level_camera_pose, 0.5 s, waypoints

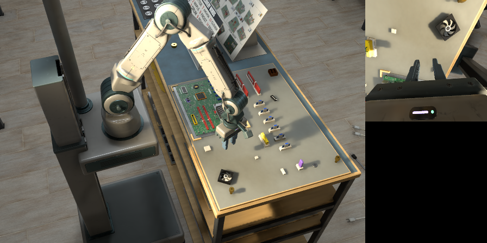R 169 1154 902, 0 100 1, -79 0 -61, 30. Base. Camera 1257, 0 75 66, 100 1 0
R542788476500600501421500439030 B500500500

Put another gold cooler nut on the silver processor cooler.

R543790443500600500507500400030
